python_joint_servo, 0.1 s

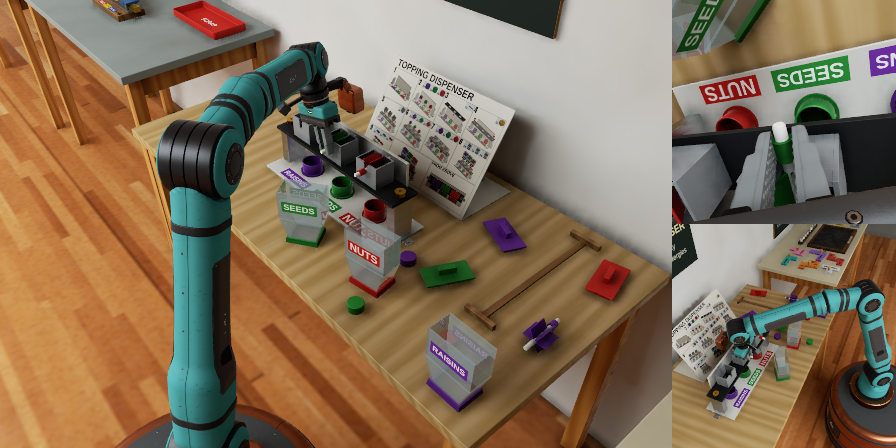R joints -40 15 88 -12 86 39, 637 420 166, 2 -26 -96, -5 96 -26, 15. Base. Camera -52 -683 1000, 41 65 -64, 82 -56 -4
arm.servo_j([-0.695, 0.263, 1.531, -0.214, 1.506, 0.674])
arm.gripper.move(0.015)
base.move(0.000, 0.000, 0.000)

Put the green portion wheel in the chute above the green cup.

arm.servo_j([-0.692, 0.261, 1.535, -0.206, 1.502, 0.669])
arm.gripper.move(0.026)
